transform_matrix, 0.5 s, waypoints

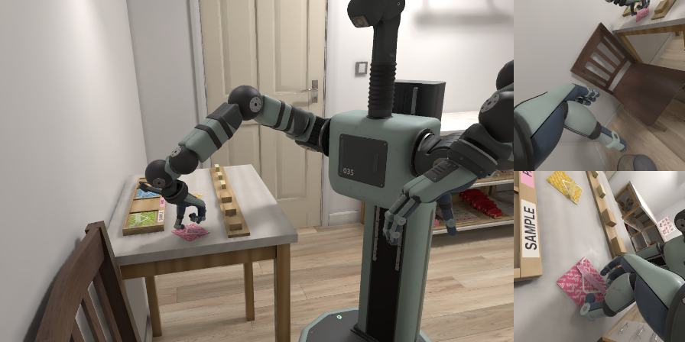R 492 -294 17, 6 1 -100, -99 -11 -6, 27, tips 15 12 90, 13 65 91, 5 36 63, -9 34 55. L 436 305 202, -1 0 -100, -77 64 0, 81, tips 13 10 103, 18 -89 104, 3 -89 105, -11 -90 102. Base. Camera 960 522 476, -63 -71 -31, -74 67 -3
right matrix: 0.114 -0.992 0.061 0.492 -0.993 -0.114 0.009 -0.294 -0.002 -0.062 -0.998 0.017; gripper: 0.027; thumb: 0.015 0.012 0.090; index: 0.013 0.065 0.091; middle: 0.005 0.036 0.063; ring: -0.009 0.034 0.055
left matrix: -0.638 -0.770 -0.008 0.436 -0.770 0.638 -0.002 0.305 0.007 0.005 -1.000 0.202; gripper: 0.081; thumb: 0.013 0.010 0.103; index: 0.018 -0.089 0.104; middle: 0.003 -0.089 0.105; ring: -0.011 -0.090 0.102
base: 0.000 0.000 0.000

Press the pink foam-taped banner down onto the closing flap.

right matrix: 0.068 -0.983 0.172 0.509 -0.998 -0.067 0.009 -0.293 0.002 -0.172 -0.985 0.019; gripper: 0.026; thumb: 0.013 0.013 0.091; index: 0.013 0.065 0.092; middle: 0.005 0.036 0.062
